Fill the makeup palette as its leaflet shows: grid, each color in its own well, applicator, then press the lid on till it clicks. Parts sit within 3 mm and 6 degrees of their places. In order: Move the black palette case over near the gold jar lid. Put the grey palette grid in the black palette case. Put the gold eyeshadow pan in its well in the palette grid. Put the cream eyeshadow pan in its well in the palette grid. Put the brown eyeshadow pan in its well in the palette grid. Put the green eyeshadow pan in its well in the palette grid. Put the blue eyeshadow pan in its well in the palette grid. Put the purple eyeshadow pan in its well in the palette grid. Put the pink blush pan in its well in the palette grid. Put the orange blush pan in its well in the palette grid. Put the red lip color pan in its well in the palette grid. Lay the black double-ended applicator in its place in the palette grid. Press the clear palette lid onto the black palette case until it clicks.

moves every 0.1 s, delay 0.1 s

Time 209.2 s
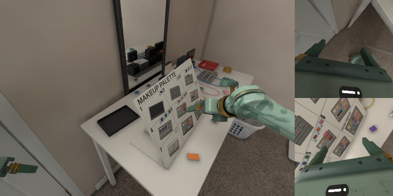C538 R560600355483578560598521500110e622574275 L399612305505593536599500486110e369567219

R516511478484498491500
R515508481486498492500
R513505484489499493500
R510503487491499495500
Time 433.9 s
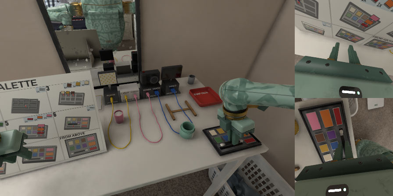C538 R583612328525596487522481404009e621541289 L410597305491596528596500529029e368543234

R500505498
R500505499
R500504500
R500504500
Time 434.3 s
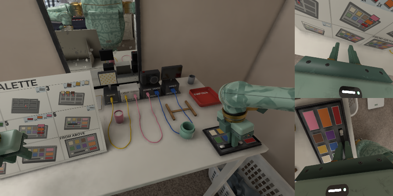C538 R583615328526596487522481404009e621542289 L410597305491596528596500529029e368543234

R500504500
R500499499
hold
hold
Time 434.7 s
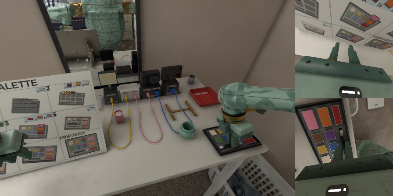C538 R583615328526596487522481404009e621542289 L410597305491596528596500529029e368543234

hold
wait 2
R503500501
R505500501
R506499501
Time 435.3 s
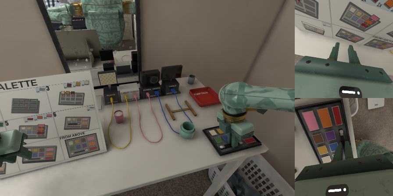C538 R584615328526596487522481404009e621542289 L410597305491596528596500529029e368543234

R505499501501500499500
R502500500501499497500
R500501500501499495500
R500501501501500496500
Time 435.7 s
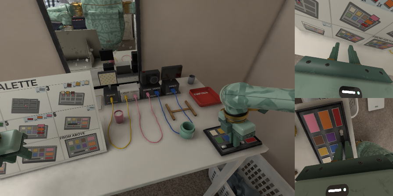C538 R585615328528595488522481404009e621542289 L410597305491596528596500529029e368543234

R500501501
R499500502
R499500502501500500500
R500501500507500501500
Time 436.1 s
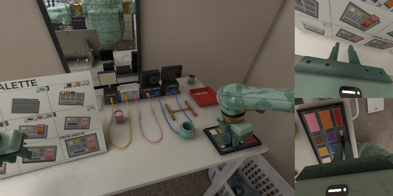C538 R585616329531594489522481404009e620543290 L410597305491596528596500529029e368543234

R501501498513500503514
R501500497510500503504
R500499498
R500495500
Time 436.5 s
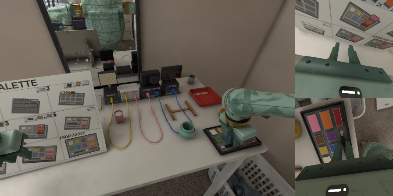C538 R585616329528596501522494403013e624543286 L410597305491596528596500529029e368543235

R500488500501500500515
R499483498503500501500
R497482497505500501500
R498488498504500501500
